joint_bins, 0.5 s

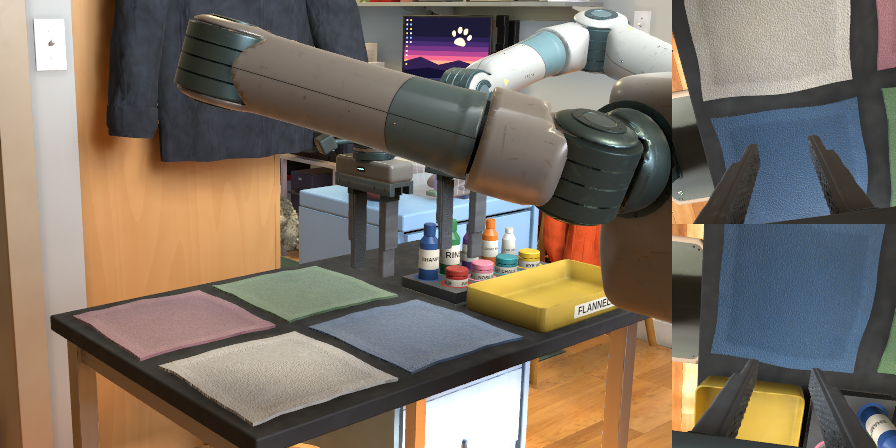R joints 108 19 -104 116 -78 76 4, 488 -22 896, 0 0 -100, 100 -3 0, 57. L joints 110 40 -107 124 100 -78 -11, 491 172 896, 0 0 -100, 100 -3 0, 55. Torso joints 595. Base. Camera -534 1108 1274, 75 -63 -22, -64 -77 1

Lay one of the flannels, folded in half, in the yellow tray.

105 126 112 129 97 115 137 113 103 123 113 127 95 145 138 109 127 128 128 128
